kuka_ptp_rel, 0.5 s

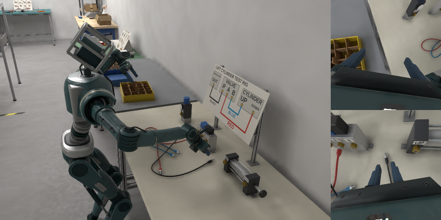R joints 82 81 -92 95 -89 43 -4, 532 -438 87, 58 19 -79, 30 -96 -1, 28. L joints 2 64 36 129 -90 99 2, 370 359 233, 52 -28 -80, -48 -88 -1, 110. Torso joints 385. Base. Camera -82 -1496 907, 31 84 -44, 94 -34 1

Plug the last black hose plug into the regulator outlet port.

R: PTP_REL {A1 -2.44, A2 -3.89, A3 -0.81, A4 -4.23, A5 -0.11, A6 -3.16, A7 -0.51}
L: PTP_REL {A1 0.03, A2 0.05, A3 -0.08, A4 -0.03, A5 0.00, A6 -0.05, A7 0.02}
